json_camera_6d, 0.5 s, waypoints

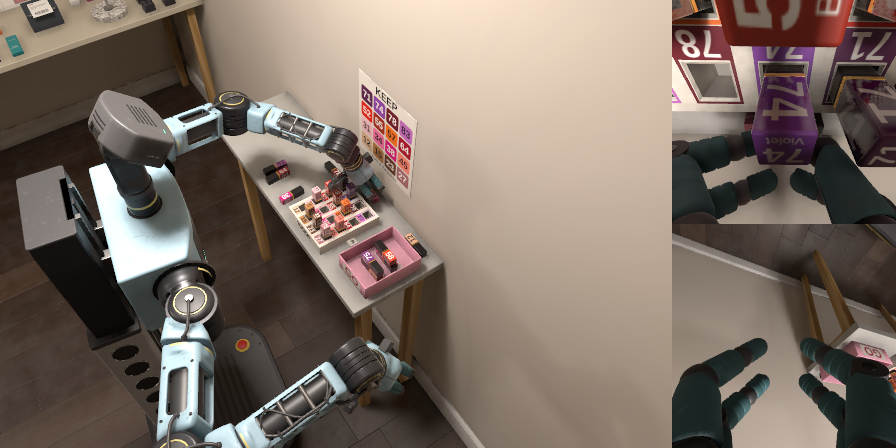R 102 279 1106, 32 25 92, -80 -45 40, 27, tips 19 -22 131, 19 21 131, -19 21 131, -19 -21 131. L 92 -105 1605, 36 41 84, -53 -65 55, 0, tips 1 -1 132, 19 -13 106, -19 -12 105, -19 13 106. Base. Camera 1228, -4 -62 -78
{"right": {"position": [0.102, 0.279, 1.106], "rotation": [-0.513, 0.857, -0.057, -0.798, -0.451, 0.399], "gripper": 0.027, "thumb": [0.019, -0.022, 0.131], "index": [0.019, 0.021, 0.131], "middle": [-0.019, 0.021, 0.131], "ring": [-0.019, -0.021, 0.131]}, "left": {"position": [0.092, -0.105, 1.605], "rotation": [-0.769, 0.639, 0.014, -0.530, -0.650, 0.545], "gripper": 0.000, "thumb": [0.001, -0.001, 0.132], "index": [0.019, -0.013, 0.106], "middle": [-0.019, -0.012, 0.105], "ring": [-0.019, 0.013, 0.106]}, "base": [0.000, 0.000, 0.000]}

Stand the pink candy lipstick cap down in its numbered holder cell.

{"right": {"position": [0.101, 0.278, 1.106], "rotation": [-0.513, 0.856, -0.058, -0.798, -0.451, 0.399], "gripper": 0.027, "thumb": [0.019, -0.022, 0.131], "index": [0.019, 0.021, 0.131], "middle": [-0.019, 0.021, 0.131], "ring": [-0.019, -0.021, 0.131]}, "left": {"position": [0.056, -0.149, 1.642], "rotation": [-0.772, 0.636, 0.016, -0.527, -0.653, 0.543], "gripper": 0.000, "thumb": [0.001, 0.001, 0.132], "index": [0.019, -0.013, 0.106], "middle": [-0.019, -0.012, 0.106], "ring": [-0.019, 0.013, 0.106]}, "base": [0.000, 0.000, 0.000]}
